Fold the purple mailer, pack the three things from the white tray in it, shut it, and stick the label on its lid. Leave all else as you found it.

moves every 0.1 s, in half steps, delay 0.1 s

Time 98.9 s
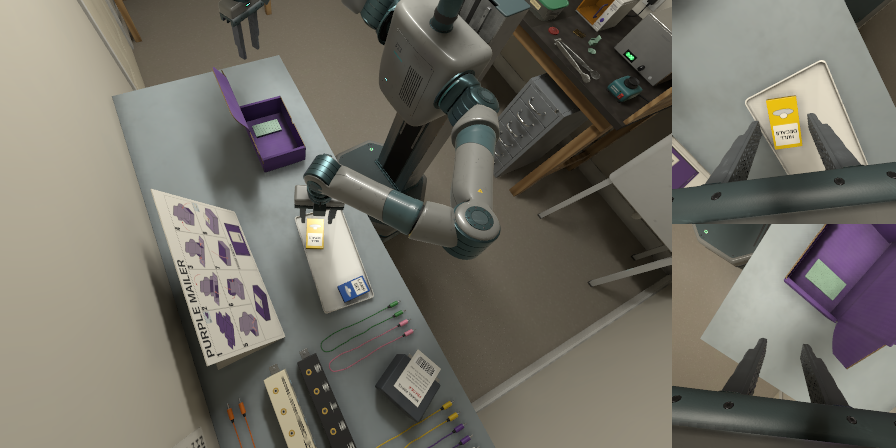C567 R450692471500600500443500418050e461642554 L509724341500600501600500501068e588651309

L499498502498500499500
hold
L502500501
L502534501
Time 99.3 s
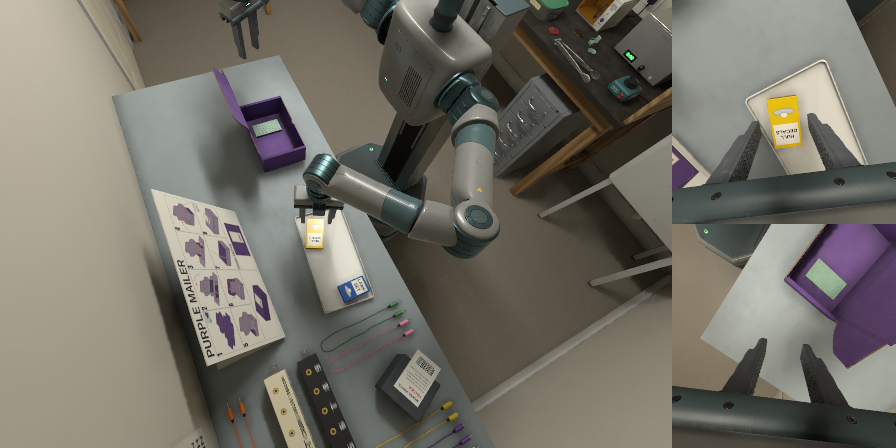C567 R450692472500600500443500418050e461642554 L508724341500600500600500501068e587651309

L502576501
L504592499
L503576499
L502542501
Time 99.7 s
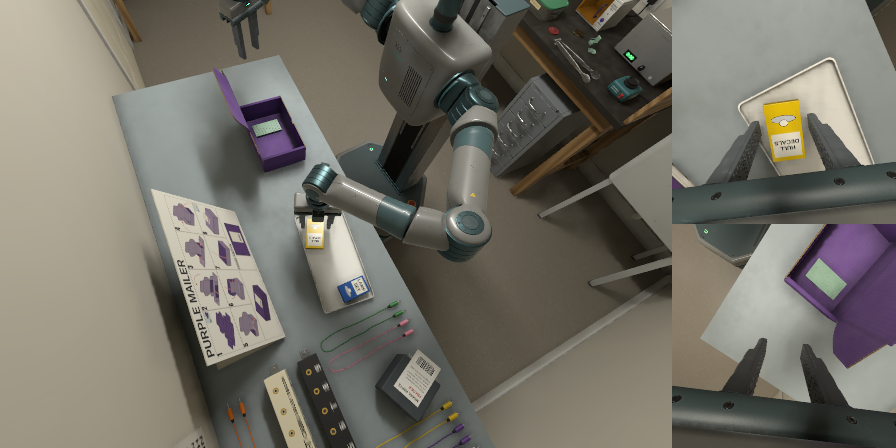C567 R450692471500600500443500418050e461642554 L508738341501600500600499501068e586658308

hold
hold
L502500501500502500477
hold
